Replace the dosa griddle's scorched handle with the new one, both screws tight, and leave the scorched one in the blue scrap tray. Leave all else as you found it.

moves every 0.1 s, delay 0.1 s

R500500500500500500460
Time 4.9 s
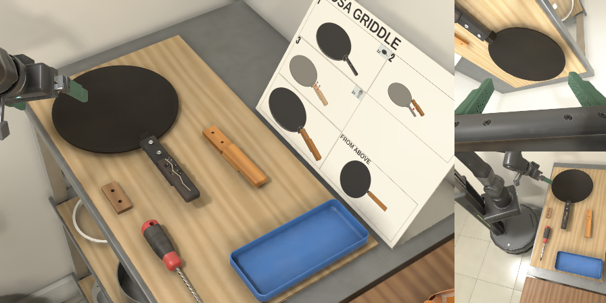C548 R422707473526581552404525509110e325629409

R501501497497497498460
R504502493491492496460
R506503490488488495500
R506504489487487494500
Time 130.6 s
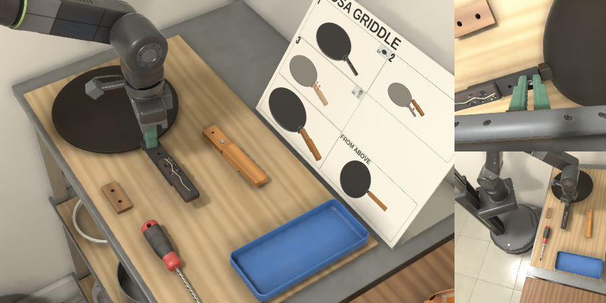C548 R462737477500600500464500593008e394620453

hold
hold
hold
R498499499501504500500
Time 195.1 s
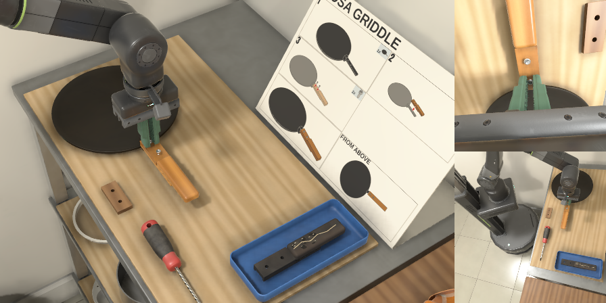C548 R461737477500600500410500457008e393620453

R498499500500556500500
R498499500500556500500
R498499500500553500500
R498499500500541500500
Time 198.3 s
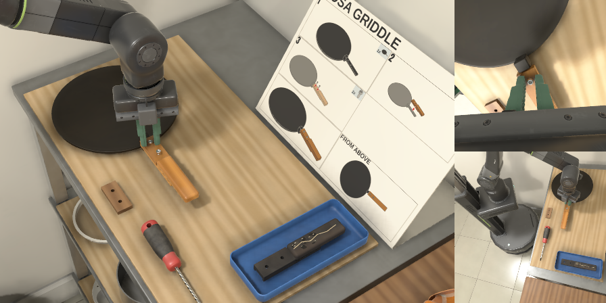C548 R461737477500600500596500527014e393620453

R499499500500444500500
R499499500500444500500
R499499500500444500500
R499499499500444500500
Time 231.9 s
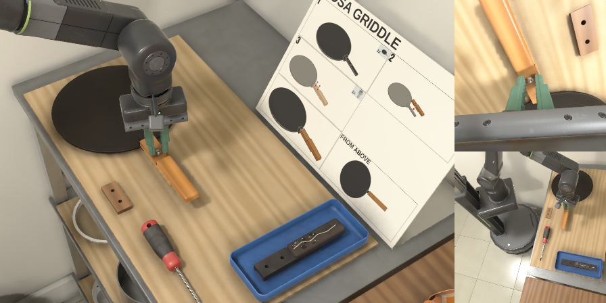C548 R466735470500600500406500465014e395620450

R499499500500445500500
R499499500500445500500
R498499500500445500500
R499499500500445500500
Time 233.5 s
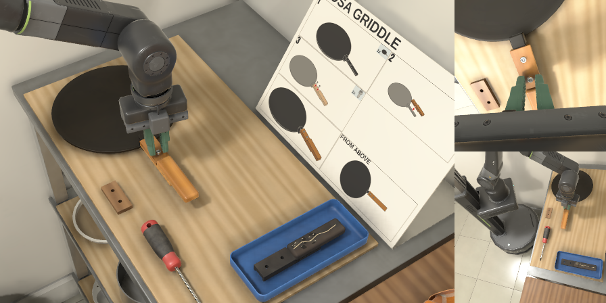C548 R466735470499600500585500552014e395620450

R499500500500453499500
R499502500500467499500
R498503500500481500500
R499503500500492500500
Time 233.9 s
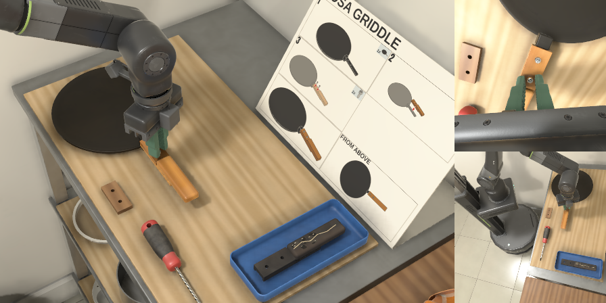C548 R466736470500600500548500588014e395620450

R499502499
hold
hold
R499499500500500500486
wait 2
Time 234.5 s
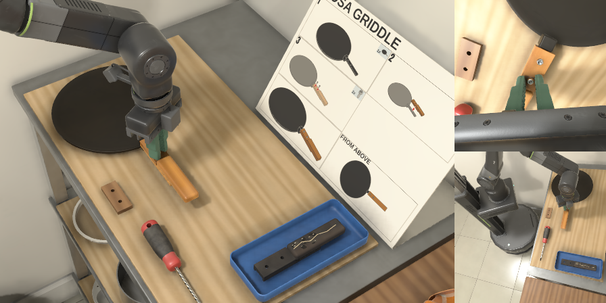C548 R466737470500600500546500589014e396620450

hold
hold
hold
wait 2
R498499500500523500500
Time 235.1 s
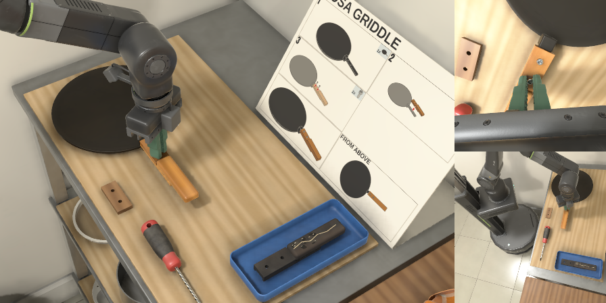C548 R466737470500600500546500589008e396621450

R498499500500545500500
R498499500500554500500
R498499500500554500500
R499499500500555500500
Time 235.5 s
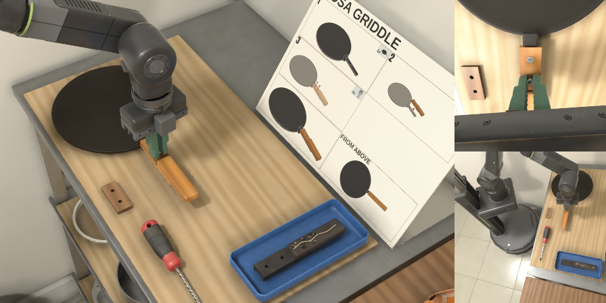C548 R466737470500600500584500554008e396620450

R499499500500555500500
R499499500500555500500
R499499500500555500500
R499499500500555500500
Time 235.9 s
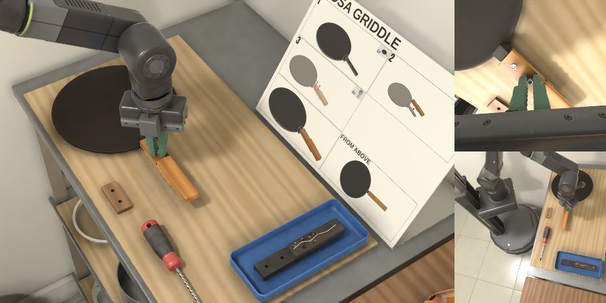C548 R466737470500600500597500476008e396620450

R499499500500555500500
R499499500500555500500
R499499500500555500500
R499499500500555500500
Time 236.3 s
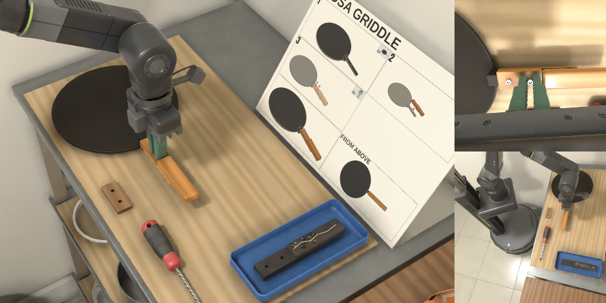C548 R466737470499600500550500413008e396621450

R499499500500555500500
R499499500500555499500
R499499500500555499500
R499499500500555500500
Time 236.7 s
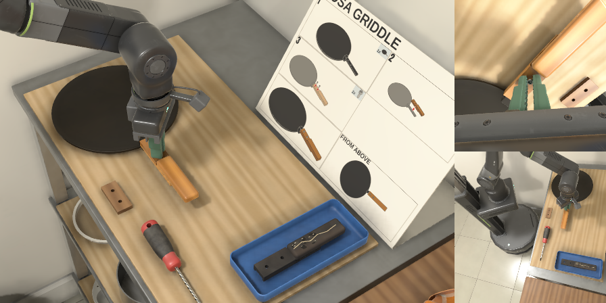C548 R466737470500600500462500408008e396620450

R499499499500555500500
R499499499500555500500
R499499499500552500500
R499499499500540500500
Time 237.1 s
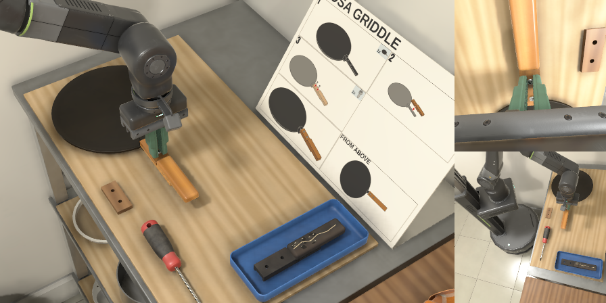C548 R466737470499600500411500455008e396621450

R499499499500526500510
R499499499500513500506
hold
hold
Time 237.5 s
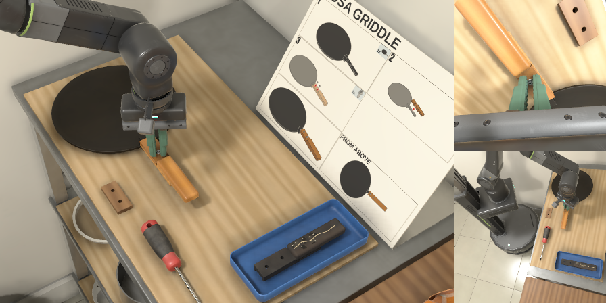C548 R466737470499600500400499496008e396621450

hold
hold
R498498500
R498496500
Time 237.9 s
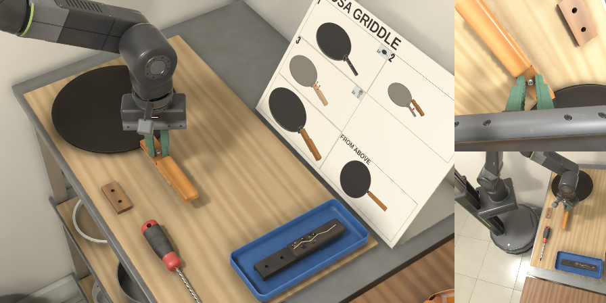C548 R466737470499600500400499496014e396621450

R499493500500496499500
R499494500500478499500
R499497500500458500500
R499499500500447500500
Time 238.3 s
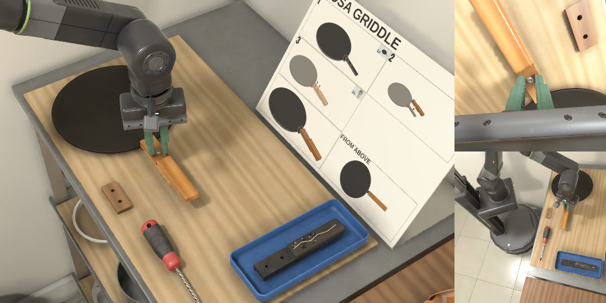C548 R466735470500600500403500475014e395620450

R499500500500445500500
R498500500500445500500
R499499500500445500500
R499499499500445500500
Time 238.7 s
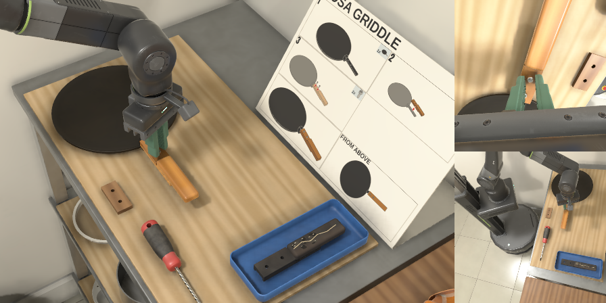C548 R466735470500600500451500413014e395620450

R499499499500445500500
R498499500500445500500
R499499500500445500500
R499499500500445500500
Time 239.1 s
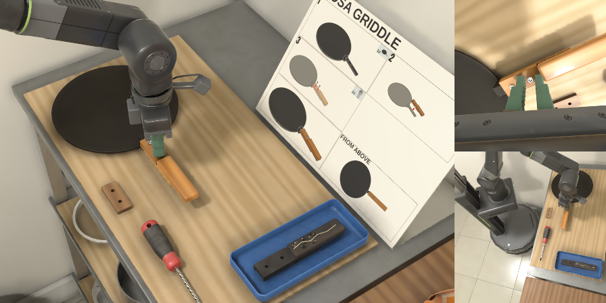C548 R466735470499600500539500408014e395620450

R499499499501446500500
R498499500501445500500
R499499499500445499500
R499499500500445499500
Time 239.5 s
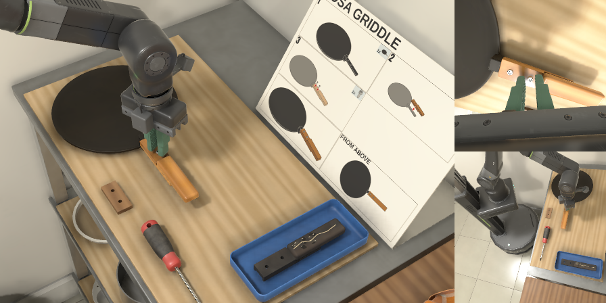C548 R466735470499600500590501456014e395620450

R499499500500445500500
R499499500500445500500
R499500500500445499500
R498499500500445499500
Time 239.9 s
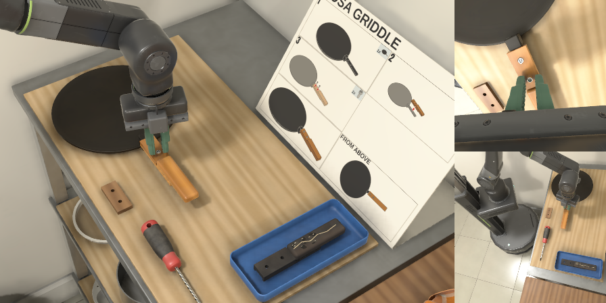C548 R466735470500600500590500544014e395620450

R498499499500448500500
R499501499500460500500
R499503500500474500500
R499503500500487500500
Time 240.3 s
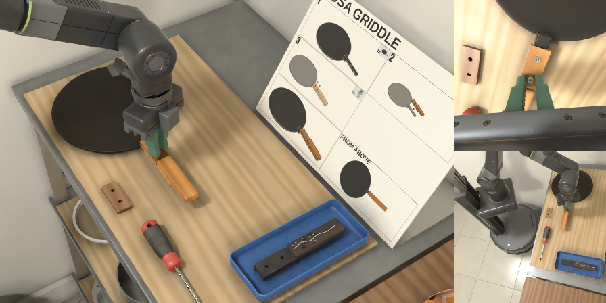C548 R466735470500600500553500585014e395620450

R499502500
R499501499
hold
hold
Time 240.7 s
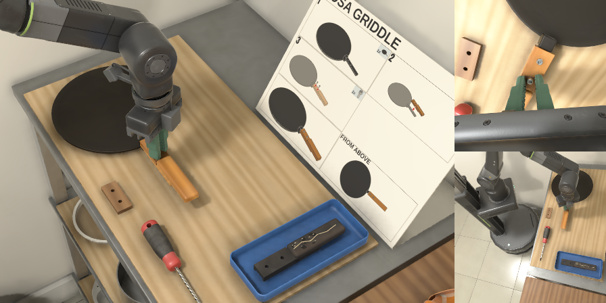C548 R466737470499600500547500588014e396621450

R498499500500500500486
hold
hold
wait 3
R499499500500504499500
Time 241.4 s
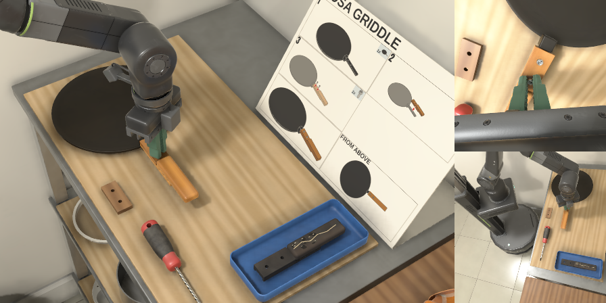C548 R466737470499600500547501588008e396621450

R499499500500522500500
R499499500500542500500
R499499500500553500500
R499499500500555500500
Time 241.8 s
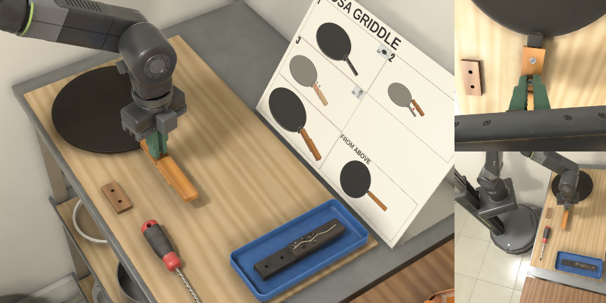C548 R466737470499600500578500562008e396621450

R499499500500555500500
R499499499500555500500
R499499499500555500500
R499499499500555500500
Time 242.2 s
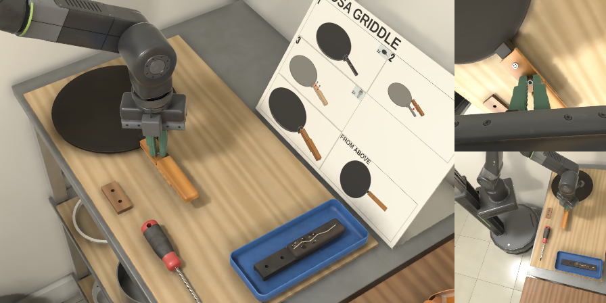C548 R466737470500600500599500486008e396620450

R499499500500555500500
R499499500500555500500
R499499500500555500500
R499499500500555500500
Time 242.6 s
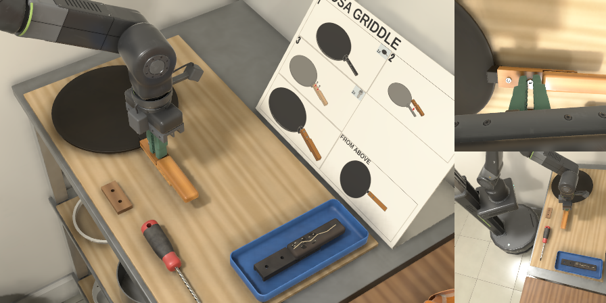C548 R466737470500600500558500419008e396620450

R499499500500555500500
R499499500500554500500
R499499500500554500500
R499499500500555500500
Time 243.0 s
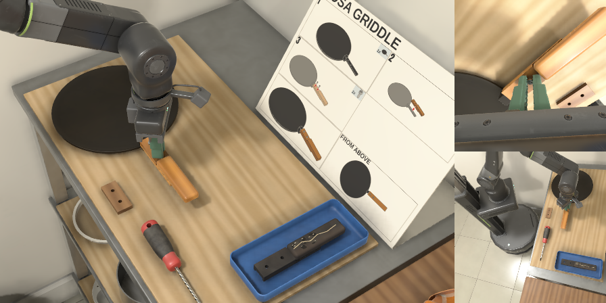C548 R466737470500600500472500404008e396621450

R499499500500555500500
R499499500500555500500
R499499500500555500500
R499499500500553500500
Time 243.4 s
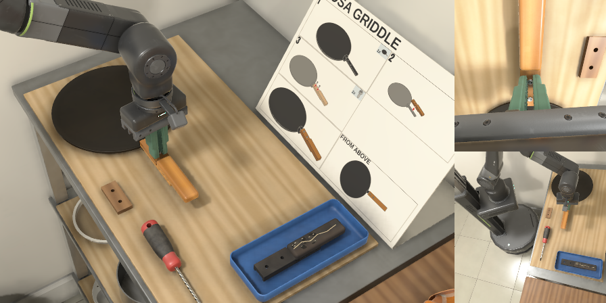C548 R466737470500600500416499446008e396621450

R499499500500541500500
R499499500500526500510
R499499500500513500506
hold
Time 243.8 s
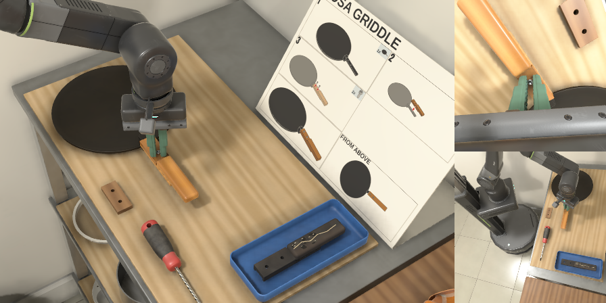C548 R466737470499600500400499495008e396621450

hold
hold
hold
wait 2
R498496500
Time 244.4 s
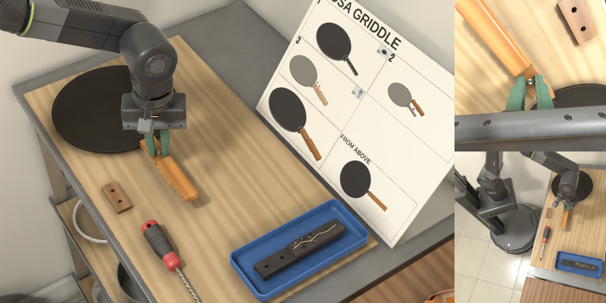C548 R466737470499600500400499496014e396621450

R498493500500496499500
R499494500500477499500
R499497499500457500500
R499499499500448500500
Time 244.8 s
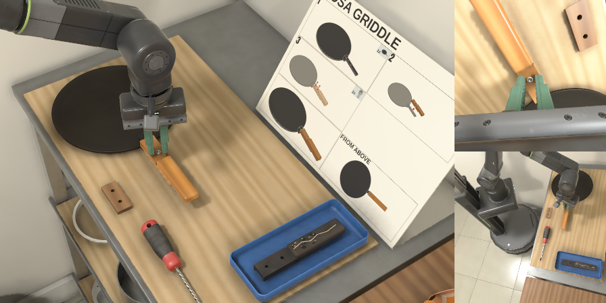C548 R466735470500600500406500465014e395620450

R499499500501446500500
R499499500501445500500
R499499500500445500500
R499499499500445500500
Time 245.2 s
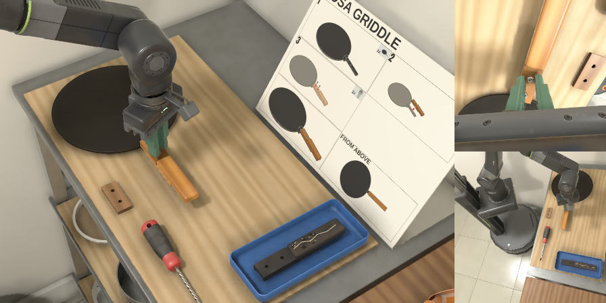C548 R466735470500600500460500408014e395620450

R499499500500445500500
R499500500500445499500
R498500500500445499500
R498499499500445500500
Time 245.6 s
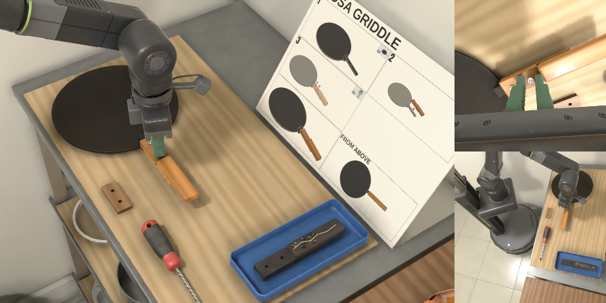C548 R466735470500600500530500404014e395620450

R499498499500445500500
R499499500500445500500
R499499500500445500500
R499499500500445500500
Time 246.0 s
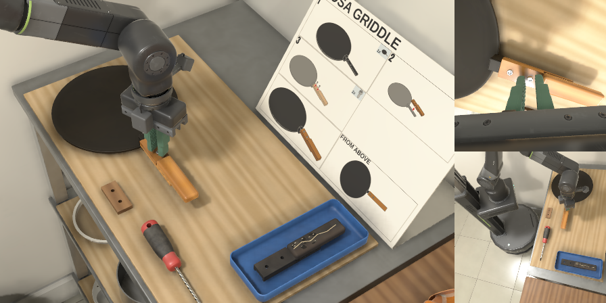C548 R466735470499600500594501465014e395620450

R499499500500445499500
R498500500500445499500
R498499499500445500500
R499499499500446500500
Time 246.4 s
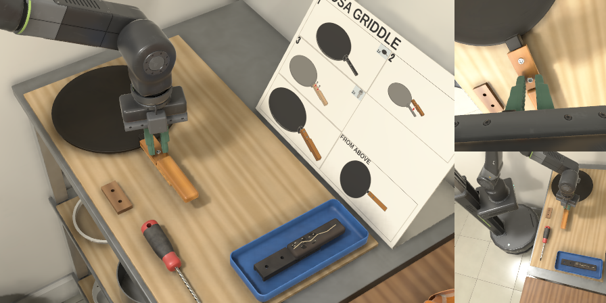C548 R466735470500600500594500534014e395620450

R499499500501448500500
R499501500500459500500
R499503500500474499500
R499504500500487499500
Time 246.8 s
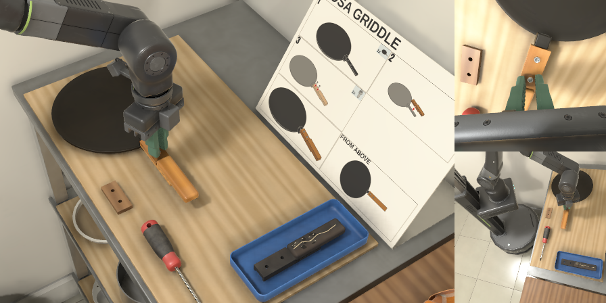C548 R466736470500600500550500587014e395620450

hold
hold
R498500499500501500486
hold
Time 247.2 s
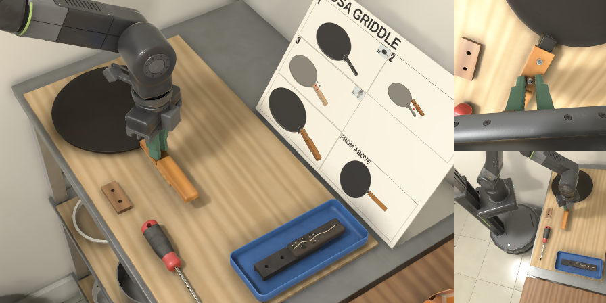C548 R466736470500600500546500589014e396620450

R499499500
hold
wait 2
R499499500500503500500
R499499500500522500500
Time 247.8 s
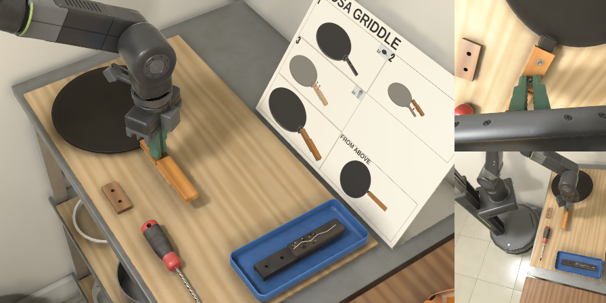C548 R466737470500600500547500588008e396620450

R499499500500543500500
R499499500500553500500
R499499500500554500500
R499499500500555500500
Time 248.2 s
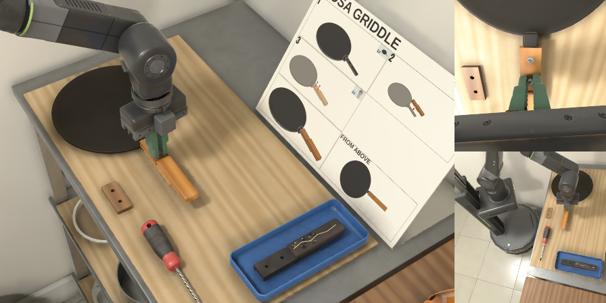C548 R466737470500600500584500554008e396621450

R499499500500555500500
R499499500500555500500
R499499500500555500500
R499499500500555500500
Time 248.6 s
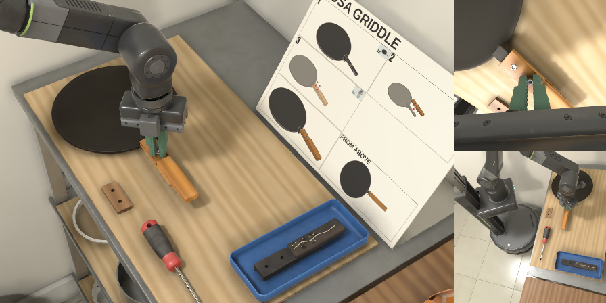C548 R466737470499600500597501476008e396621450

R499499500500555500500
R499499500500555500500
R499498500500555500500
R499498500500555500500
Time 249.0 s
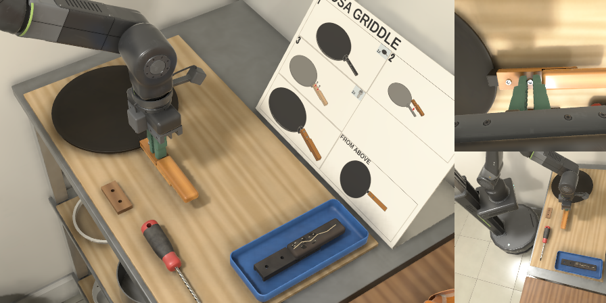C548 R466737470499600500549500413008e396621450

R499498500500555500500
R499498500500554500500
R499498500500554500500
R499498500500555500500
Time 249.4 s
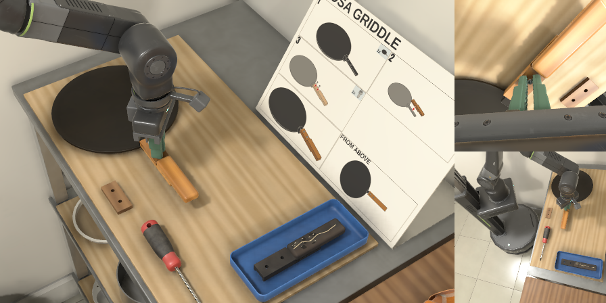C548 R466737470499600500472500404008e396621450

R499498500500555500500
R499498500500555500500
R499498500500553500500
R499498500500541499500
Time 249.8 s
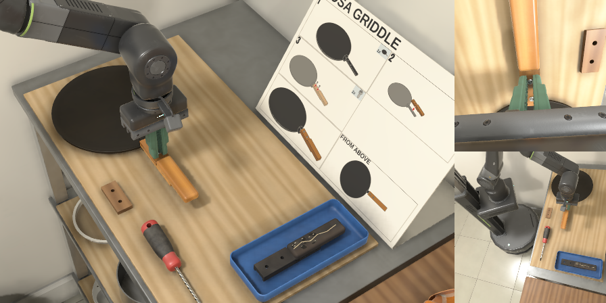C548 R466737470499600500411499454008e396621450

R499498500500526499510
R499498500500512500506
R499498500500504500500
hold
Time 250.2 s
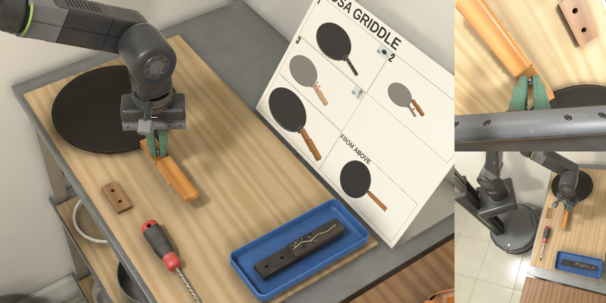C548 R466737470499600500400499496008e396621450

hold
hold
hold
R498496500
R499494500500496500500
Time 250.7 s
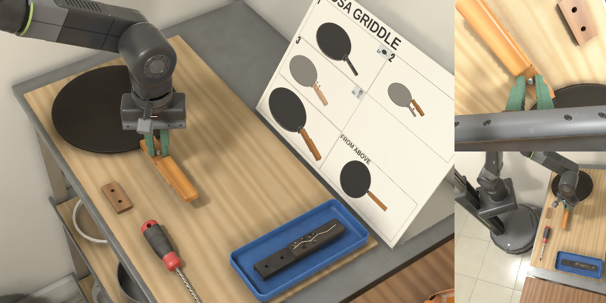C548 R466736470500600500400500496014e396620450

R499495500500478500500
R499498499500457500500
R499499499500447499500
R499499499500445499500
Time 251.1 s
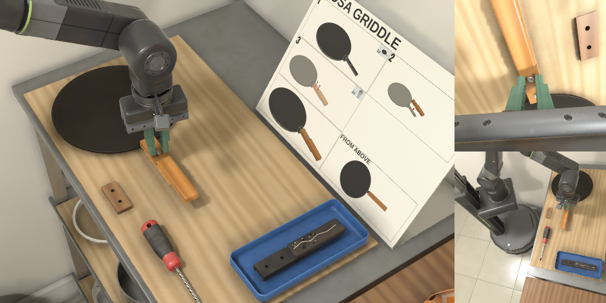C548 R466735470500600500410500456014e395620450

R498499500500445500500
R498499500500445500500
R499499500500445500500
R499499500500445500500
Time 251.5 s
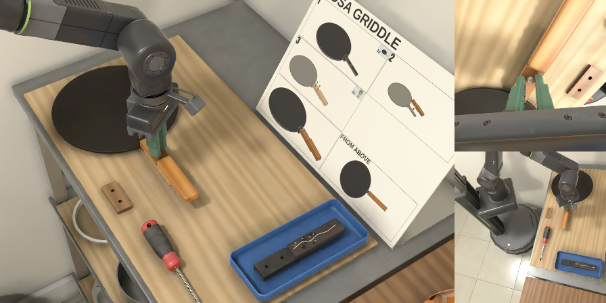C548 R466735470500600500470500405014e395620450

R499499500500446500500
R499499500500446500500
R499499500500445500500
R499499499500445500500
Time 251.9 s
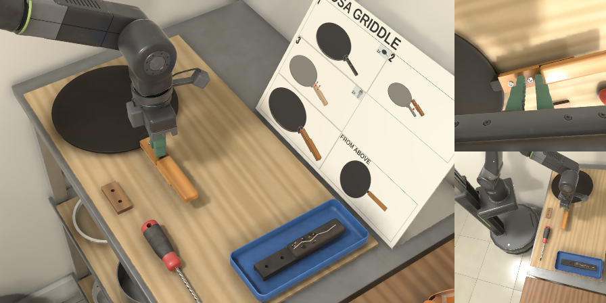C548 R466735470499600500557500418014e395620450

R498499499500445499500
R498499500500445499500
R499499500500445500500
R499499500500445500500
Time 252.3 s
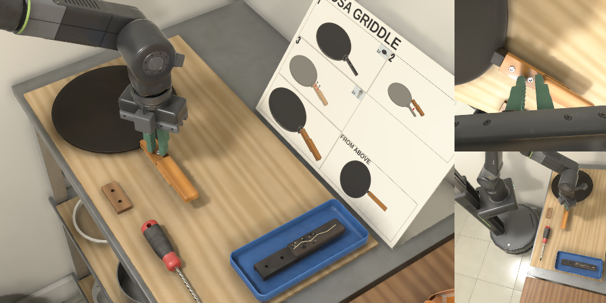C548 R466735470500600500597500474014e395620450

R499499499500445500500
R498499500500445500500
R499499500500445500500
R499500500501448500500
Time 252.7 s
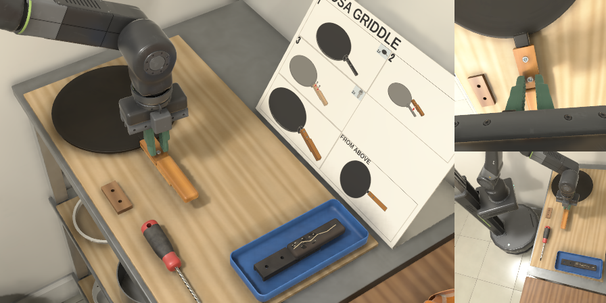C548 R466735470499600500585501552014e395620450

R499502499501460500500
R499504499500474499500
R499504500500487499500
R498502500
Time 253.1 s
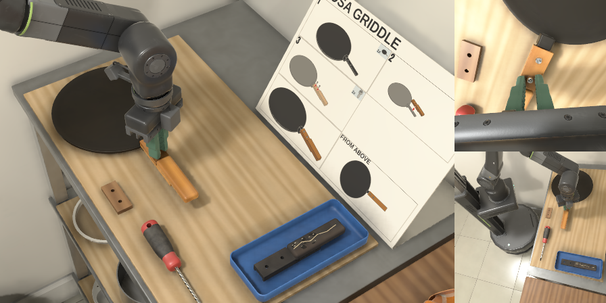C548 R466736470500600500547500588014e396620450

hold
R499499500500500500500
R499499500500500500486
hold
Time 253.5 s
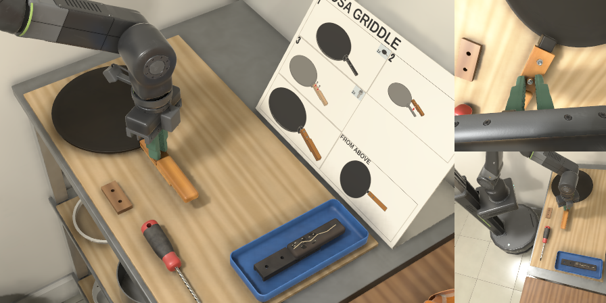C548 R466737470500600500547500589014e396621450

hold
hold
hold
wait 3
R499499500500522500500
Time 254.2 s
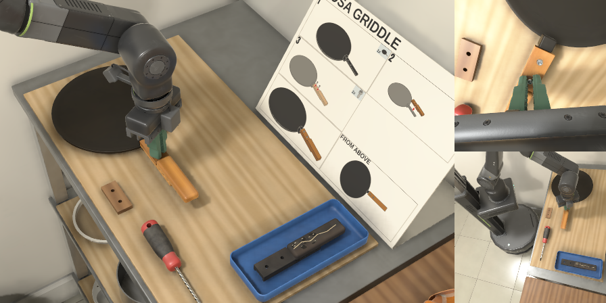C548 R466737470500600500547500588008e396621450

R499499500500545500500
R499499500500554500500
R499499500500555500500
R499499500500555500500
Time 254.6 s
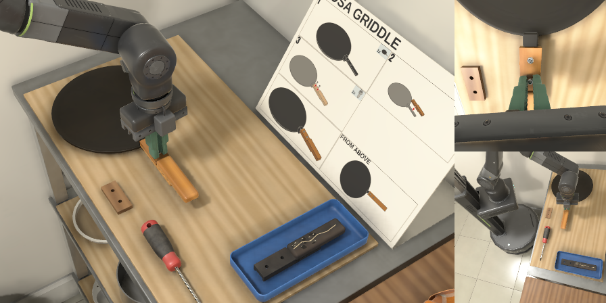C548 R466737470500600500584500554008e396621450

R499499500500555500500
R499499500500555500500
R499499500500555500500
R499499500500555500500
